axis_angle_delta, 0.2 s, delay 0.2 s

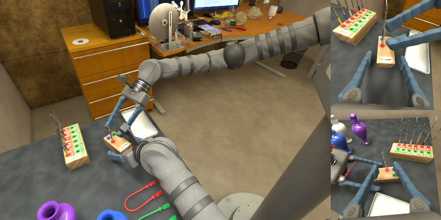R 703 150 90, 26 79 -56, 95 -32 0, 46. L 667 173 27, 72 -36 -59, -45 -89 0, 84. Camera 372 532 586, 26 -71 -66, -94 -34 -1

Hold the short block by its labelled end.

right position: 0.2 0.8 -0.5; rotation: -0.45 -0.23 -0.86 0.1; gripper: 2.6
left position: 0.0 0.0 0.0; rotation: 0.09 -0.12 -0.99 0.3; gripper: 4.4
